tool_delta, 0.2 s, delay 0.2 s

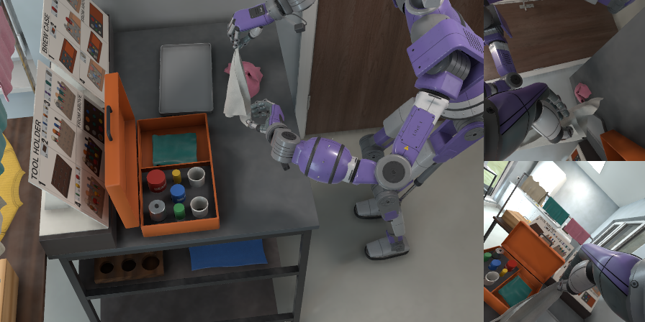R -32 1318 1344, -37 93 5, -91 -35 -23, 0, tips 16 40 125, 17 52 126, 4 45 124, -13 47 121. L 11 1553 1275, -76 42 50, -55 0 -84, 20, tips 15 -29 124, 21 -63 125, 4 -65 125, -13 -65 122. Base. Camera 2507, -1 81 58, 100 2 0

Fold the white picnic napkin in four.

R500500500t502523490i503485494m501496498 L490499522500500500499t500500500i500499500m500501500r500500500 B500500500
